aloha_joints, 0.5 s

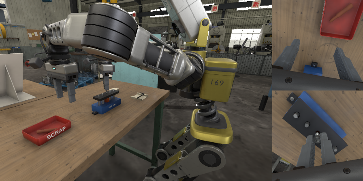R joints 101 -17 -89 56 -80 94 -157, 425 151 964, 0 0 -100, 77 -64 0, 12. L joints -42 118 47 94 110 -90 -73, 433 382 991, 0 0 -100, 99 -12 0, 64. Torso joints 338. Base. Camera 4 704 1181, 39 -86 -32, -91 -42 2
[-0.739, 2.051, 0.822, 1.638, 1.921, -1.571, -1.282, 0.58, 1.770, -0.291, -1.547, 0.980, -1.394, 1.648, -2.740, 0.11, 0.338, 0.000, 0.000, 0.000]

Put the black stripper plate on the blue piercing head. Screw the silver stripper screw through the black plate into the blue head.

[-0.739, 2.052, 0.822, 1.639, 1.921, -1.569, -1.280, 0.58, 1.761, -0.285, -1.553, 0.992, -1.399, 1.638, -2.736, 0.00, 0.338, 0.000, 0.000, 0.000]
